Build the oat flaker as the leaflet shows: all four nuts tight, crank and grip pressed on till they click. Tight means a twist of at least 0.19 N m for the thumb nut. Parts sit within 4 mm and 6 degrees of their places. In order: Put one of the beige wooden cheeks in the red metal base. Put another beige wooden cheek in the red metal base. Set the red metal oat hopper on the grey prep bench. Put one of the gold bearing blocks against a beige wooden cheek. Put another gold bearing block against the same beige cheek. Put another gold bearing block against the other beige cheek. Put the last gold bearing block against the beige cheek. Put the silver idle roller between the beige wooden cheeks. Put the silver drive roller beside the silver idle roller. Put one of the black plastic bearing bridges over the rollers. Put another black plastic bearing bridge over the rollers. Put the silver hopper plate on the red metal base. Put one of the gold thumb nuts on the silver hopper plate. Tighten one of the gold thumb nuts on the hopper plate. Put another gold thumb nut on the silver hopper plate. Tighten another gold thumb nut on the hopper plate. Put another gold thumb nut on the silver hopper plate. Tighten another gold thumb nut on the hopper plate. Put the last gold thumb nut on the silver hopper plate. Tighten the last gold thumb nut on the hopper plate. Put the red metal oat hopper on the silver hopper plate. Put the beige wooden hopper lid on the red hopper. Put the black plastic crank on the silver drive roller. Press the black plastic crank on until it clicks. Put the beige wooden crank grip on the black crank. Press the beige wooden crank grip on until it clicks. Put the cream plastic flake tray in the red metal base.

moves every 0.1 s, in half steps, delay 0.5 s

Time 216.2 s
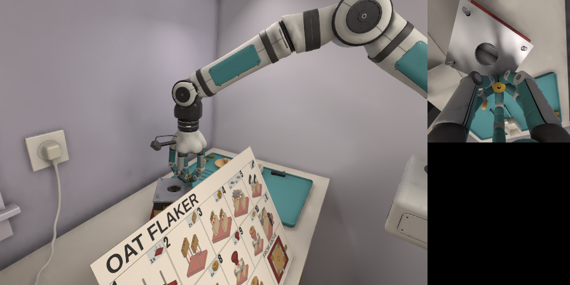C521 R485589410500600500546500589019t500483646i516492646m513513646r491515647l483496646e574482385

Rt500506497i493505496m492495496r503492496l509500496
Rt500499500i501500500m500501500r499500500l500499500
R503496503r499500500l500499500
Rl500499500
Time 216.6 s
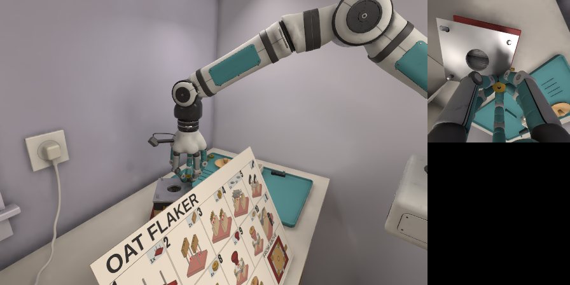C521 R485589410500600500564500577020t500483646i516492646m513513646r491515647l483497646e574481385

Rt500500499i501501499m500501499r499500499l500499499
Rt500498499i503500499m501503500r498502499l498499499
Rt500496499i506500500m502505500r496504499l496497499
Rt500496499i506501500m500505500l495496499
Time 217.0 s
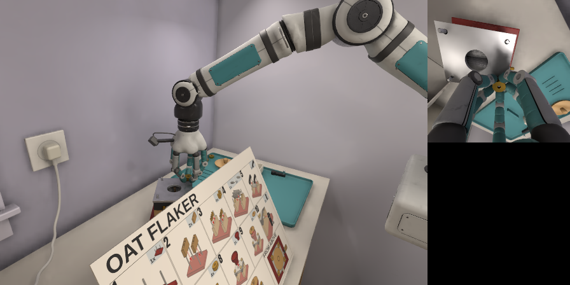C521 R486589410500600500565500576024t500480647i518490646m515513647r490517648l481496647e574481385

Ri504501501r497502500l497497500
Rt500499500i501502500m499502500l499499500
Ri499501500
Ri499501500
hold
